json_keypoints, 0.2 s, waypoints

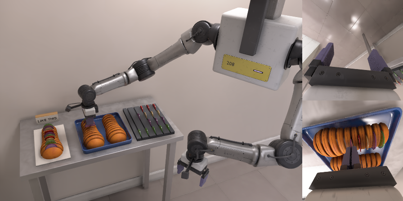R 459 -624 86, 0 0 -100, -48 -88 0, 2. L 450 -3 106, 0 0 -100, 0 -100 0, 94. Camera 1164 311 917, -68 -51 -52, -62 78 4
{"right": {"points": [459.2, -624.4, 206.2, 464.5, -614.6, 86.2, 453.8, -634.1, 86.2]}, "left": {"points": [450.0, -3.4, 226.2, 450.0, -60.4, 106.2, 450.0, 53.6, 106.2]}}

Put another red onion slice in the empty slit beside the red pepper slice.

{"right": {"points": [460.0, -624.2, 189.2, 468.1, -610.1, 69.2, 452.3, -638.2, 69.2]}, "left": {"points": [449.7, -3.0, 226.6, 449.7, -60.0, 106.5, 449.6, 54.0, 106.6]}}
